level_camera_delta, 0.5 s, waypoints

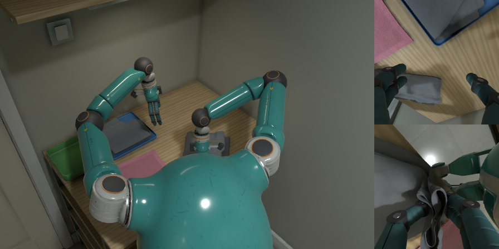R 102 973 783, 8 93 -35, 2 -35 -94, 0, tips 0 -10 146, 12 4 147, -12 5 147. L -90 870 1021, 21 98 0, -2 0 100, 100, tips 0 59 146, 12 -58 147, -12 -58 147. Base. Camera 1820, 3 67 74, 100 -4 0

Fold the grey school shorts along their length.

R500493503500500500501t500526485i500480489m500480489 L500500500500500500501t500500500i500499500m500500500
